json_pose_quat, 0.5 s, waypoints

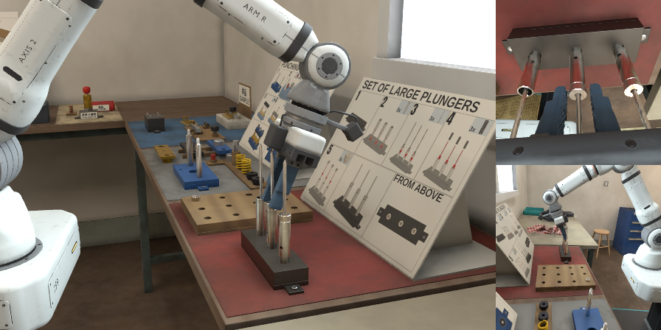R 530 -64 108, -37 -7 -93, 19 -98 0, 25. Camera 403 -899 392, 10 96 -26, 99 -11 -2
{"arm": {"position": [0.530, -0.064, 0.108], "rotation": [0.018, 0.977, 0.094, -0.192], "gripper": 0.025}}

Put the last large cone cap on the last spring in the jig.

{"arm": {"position": [0.545, -0.058, 0.114], "gripper": 0.032}}
